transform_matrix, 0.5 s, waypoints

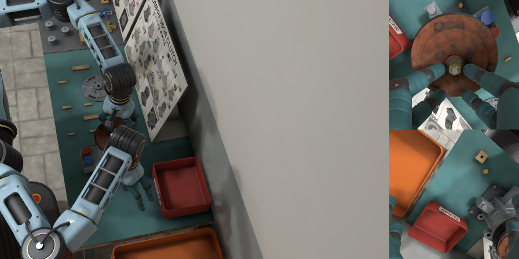R 368 -315 237, 0 0 -100, -51 86 0, 112, tips 19 -74 126, 19 74 126, -19 74 126, -19 -74 126. L 414 -96 202, 0 0 -100, -80 60 1, 20, tips 18 18 131, 19 -18 131, -19 -18 131, -19 18 131. Base. Camera 135 -960 1553, 30 48 -82, 93 -35 13
right matrix: -0.862 -0.507 0.001 0.368 -0.507 0.862 -0.001 -0.315 -0.001 -0.001 -1.000 0.237; gripper: 0.112; thumb: 0.019 -0.074 0.126; index: 0.019 0.074 0.126; middle: -0.019 0.074 0.126; ring: -0.019 -0.074 0.126
left matrix: -0.602 -0.798 -0.005 0.414 -0.798 0.602 0.002 -0.096 0.001 0.005 -1.000 0.202; gripper: 0.020; thumb: 0.018 0.018 0.131; index: 0.019 -0.018 0.131; middle: -0.019 -0.018 0.131; ring: -0.019 0.018 0.131
base: 0.000 0.000 0.000

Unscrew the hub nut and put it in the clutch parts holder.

right matrix: -0.862 -0.507 0.001 0.369 -0.507 0.862 0.000 -0.315 -0.001 -0.001 -1.000 0.237; thumb: 0.019 -0.075 0.126
left matrix: -0.659 -0.752 -0.003 0.414 -0.752 0.659 0.001 -0.097 0.002 0.003 -1.000 0.202; gripper: 0.011; thumb: 0.018 0.014 0.131; index: 0.019 -0.015 0.130; middle: -0.019 -0.008 0.131; ring: -0.019 0.008 0.131
